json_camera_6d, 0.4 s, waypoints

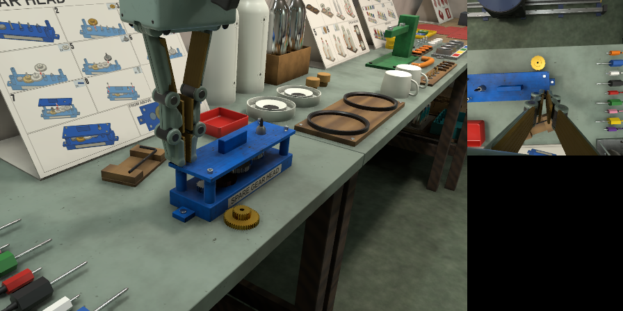R -73 -13 585, -4 91 42, -72 27 -64, 6. Base. Camera 331, 4 -91 -42
{"arm": {"position": [-0.073, -0.013, 0.585], "rotation": [0.692, 0.333, -0.640, -0.720, 0.265, -0.641], "gripper": 0.006}, "base": [0.000, 0.000, 0.000]}

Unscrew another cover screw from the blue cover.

{"arm": {"position": [-0.073, -0.012, 0.586], "rotation": [0.886, 0.229, -0.403, -0.462, 0.362, -0.810], "gripper": 0.021}, "base": [0.000, 0.000, 0.000]}
